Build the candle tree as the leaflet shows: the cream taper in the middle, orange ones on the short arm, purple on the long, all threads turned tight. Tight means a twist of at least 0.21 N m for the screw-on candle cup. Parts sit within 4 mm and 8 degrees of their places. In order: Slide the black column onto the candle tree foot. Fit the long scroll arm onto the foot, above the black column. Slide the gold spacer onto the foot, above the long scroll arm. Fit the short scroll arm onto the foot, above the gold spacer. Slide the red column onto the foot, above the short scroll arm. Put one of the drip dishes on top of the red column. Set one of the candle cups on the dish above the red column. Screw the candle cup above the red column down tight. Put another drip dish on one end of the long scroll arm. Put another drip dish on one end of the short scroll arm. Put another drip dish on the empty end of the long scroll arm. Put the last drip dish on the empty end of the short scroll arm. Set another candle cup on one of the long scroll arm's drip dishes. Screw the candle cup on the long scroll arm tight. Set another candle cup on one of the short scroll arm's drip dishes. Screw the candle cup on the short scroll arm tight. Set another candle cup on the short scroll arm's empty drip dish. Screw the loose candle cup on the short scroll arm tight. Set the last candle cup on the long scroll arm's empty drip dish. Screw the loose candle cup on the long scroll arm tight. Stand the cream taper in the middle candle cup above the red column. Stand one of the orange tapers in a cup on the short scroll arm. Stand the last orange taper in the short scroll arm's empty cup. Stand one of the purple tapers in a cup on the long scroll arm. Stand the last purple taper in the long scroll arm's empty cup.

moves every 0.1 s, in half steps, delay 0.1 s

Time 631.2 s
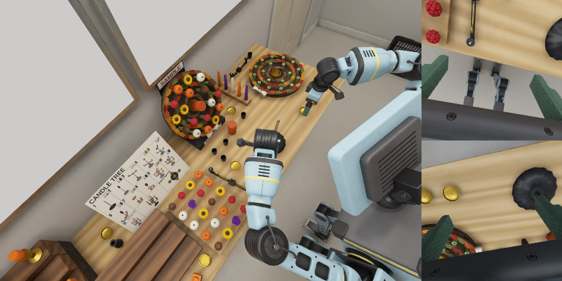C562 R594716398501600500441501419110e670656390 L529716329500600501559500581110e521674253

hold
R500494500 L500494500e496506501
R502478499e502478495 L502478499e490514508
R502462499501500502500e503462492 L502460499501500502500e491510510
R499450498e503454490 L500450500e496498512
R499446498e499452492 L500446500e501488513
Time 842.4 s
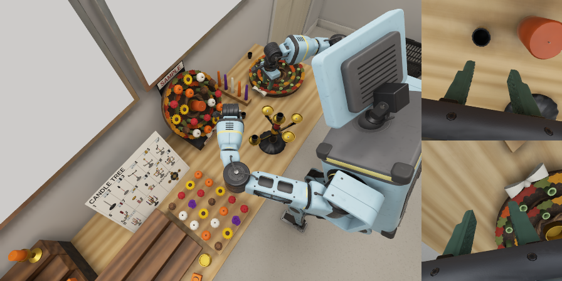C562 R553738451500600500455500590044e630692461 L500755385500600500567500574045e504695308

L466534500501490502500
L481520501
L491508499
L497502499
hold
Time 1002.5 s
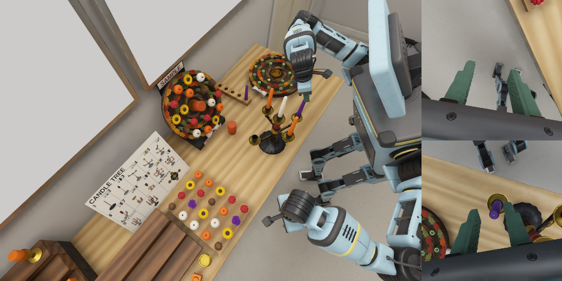C562 R585700399534594494483500401032e587667475 L544714276499600500487500599044e609680239

R432526569498540494500e533526556
R422532580498548494503e535534557
R416534582497550493500e535532551
R416536582495550493500
R415538580497550497500
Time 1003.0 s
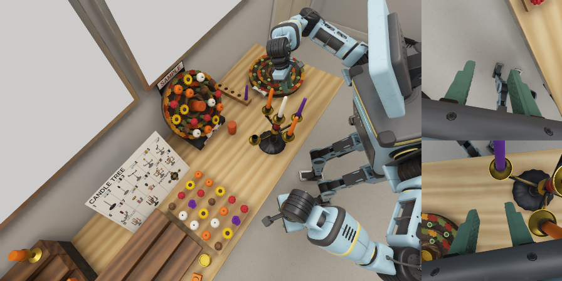C562 R567706417534592479447500415035e595674488 L544714276500600500487500599044e609680239

R417544579497552497500
R416548578494552496500
R416554578494552496503
R418560575495552498500e505520509
R422562571496550500500
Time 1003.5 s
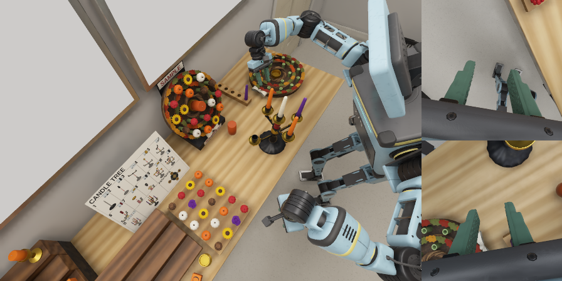C562 R544719439523589460413500451038e600682494 L544714276499600500487500599044e609680239

R433560560496544500500
R447554546496536500500
R464536529496524501500
R480520514498514501500
R491508505
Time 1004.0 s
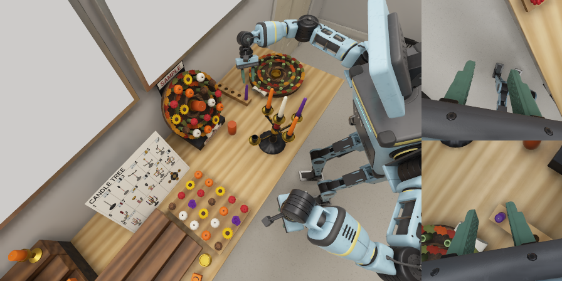C562 R528733454507587450401500486038e600688495 L544714276499600500487500599044e609680239

hold
R499500498
hold
hold
R501510497
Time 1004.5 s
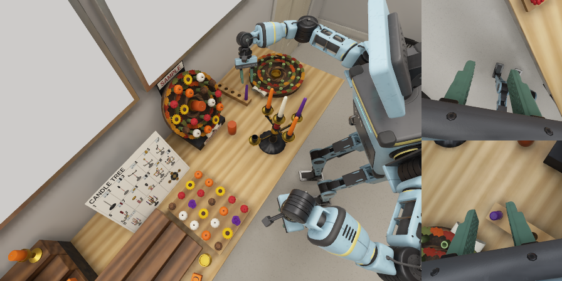C562 R526734455506586450401500488038e600689495 L544714276499600500487500599044e609680239

R500524496
R501538497
R499544498501500502500
R499546498
R500542500
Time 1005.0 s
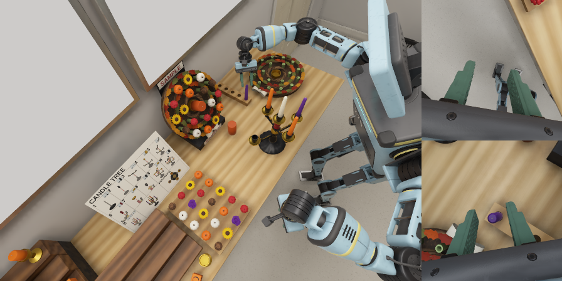C562 R527742454506587450401500488038e600691495 L544714276499600500487500599044e609680239

R500532500
R500520500
R500510500
hold
hold
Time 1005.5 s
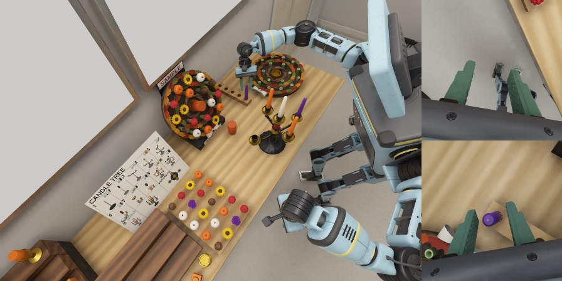C562 R527749454505587450401499488038e600695495 L544714276499600500487500599044e609680239

R500498500500500500462
hold
R500500500
hold
hold
hold
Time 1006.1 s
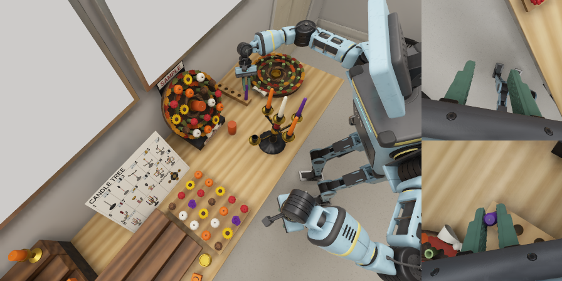C562 R527749454505587450401499488014e600695495 L544714276499600500487500599044e609680239

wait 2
R500482500
R500462500
R504442499e506470504
R511426496
R528410494
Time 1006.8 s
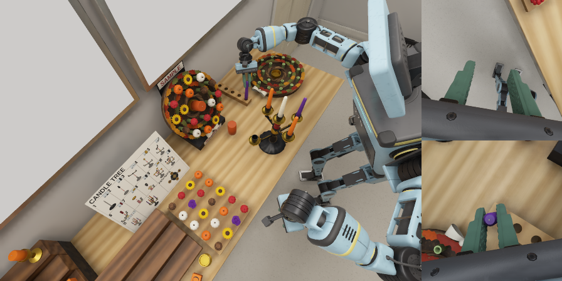C562 R527740454505587450401499488014e600691495 L544714276499600500487500599044e609680239

R543404490
R548408490
R541420490
R528444494
R516468496
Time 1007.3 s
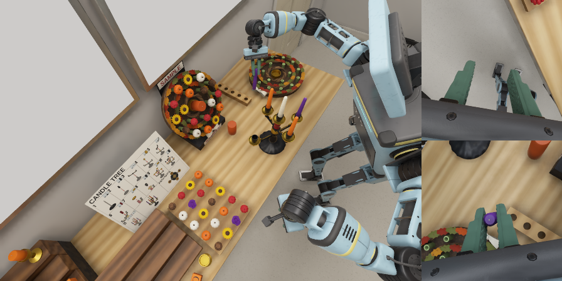C562 R538716452505587451401499489014e608683500 L544714276499600500487500599044e609680239

R508486499
hold
hold
hold
B501502500
B506507500
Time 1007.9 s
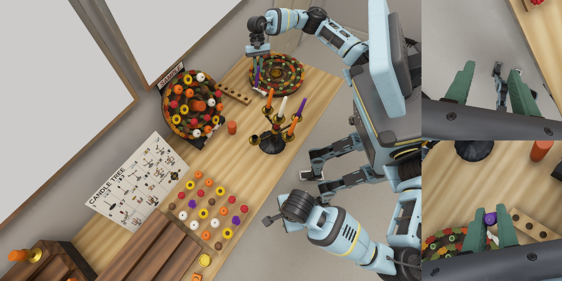C562 R539713451505587450401499489014e609682501 L544714276499600500487500599044e609680239

B512514500
B518521500
B523526499
B527530499
B528532499
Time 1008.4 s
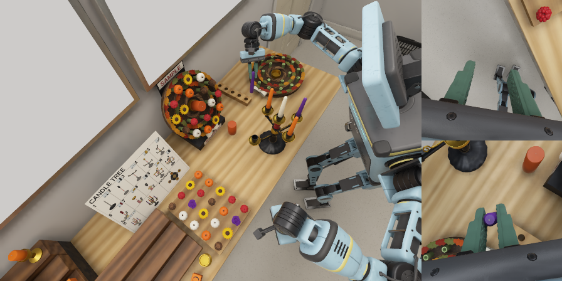C562 R531713441505587450401499489014e602682492 L536714265499600500487500599044e602680230

B528533500
B526531500
B523527500
B519522499
B514515499
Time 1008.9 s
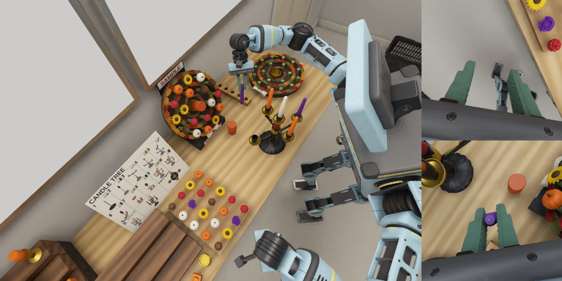C562 R516713424505587451401500489014e587682475 L521714248500600500487499599044e588680213

B507508500
hold
R503498503500500500500
hold
hold
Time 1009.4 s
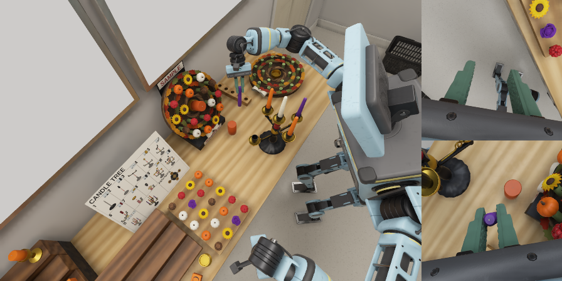C562 R514713421505587450401499489014e584682470 L519713246499600500487500599044e584680208

hold
hold
hold
R505496492500488500500
R508494477500474500500
